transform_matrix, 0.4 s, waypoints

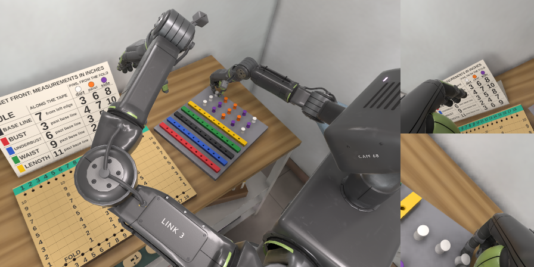R 611 -402 33, 0 0 -100, 100 -1 0, 4, tips 15 32 124, 16 58 126, 7 44 75, -10 40 66, -21 39 59. L 555 3 430, 0 0 -100, -100 0 0, 96, tips 15 12 123, 21 -106 124, 4 -106 125, -13 -107 122, -28 -104 102. Base. Camera 98 374 988, 35 -48 -81, -74 -67 7
right matrix: 0.014 1.000 0.000 0.611 1.000 -0.014 -0.004 -0.402 -0.004 0.000 -1.000 0.033; gripper: 0.004; thumb: 0.015 0.032 0.124; index: 0.016 0.058 0.126; middle: 0.007 0.044 0.075; ring: -0.010 0.040 0.066; little: -0.021 0.039 0.059
left matrix: 0.000 -1.000 -0.002 0.555 -1.000 0.000 0.002 0.003 -0.002 0.002 -1.000 0.430; gripper: 0.096; thumb: 0.015 0.012 0.123; index: 0.021 -0.106 0.124; middle: 0.004 -0.106 0.125; ring: -0.013 -0.107 0.122; little: -0.028 -0.104 0.102
base: 0.000 0.000 0.000

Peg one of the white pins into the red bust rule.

right matrix: 0.000 1.000 -0.001 0.609 1.000 0.000 0.001 -0.399 0.001 -0.001 -1.000 0.056; gripper: 0.001; thumb: 0.016 0.047 0.120; index: 0.018 0.041 0.120; middle: 0.007 0.044 0.072; ring: -0.010 0.040 0.063; little: -0.020 0.039 0.057
left matrix: 0.000 -1.000 -0.001 0.555 -1.000 0.000 0.001 0.003 -0.001 0.001 -1.000 0.430
